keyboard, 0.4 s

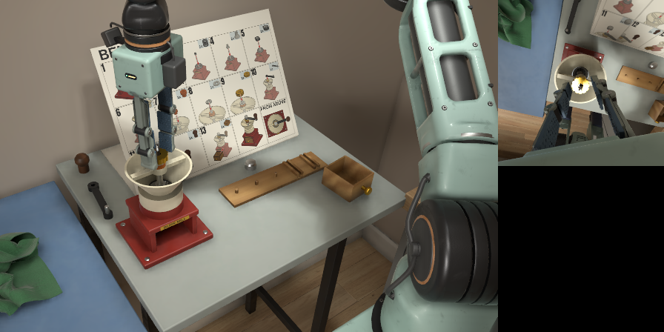R -127 481 650, 0 100 1, 40 -1 92, 42. Base. Camera 679, 3 62 79, 100 -5 0

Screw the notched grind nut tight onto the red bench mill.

> a1 k1 q48
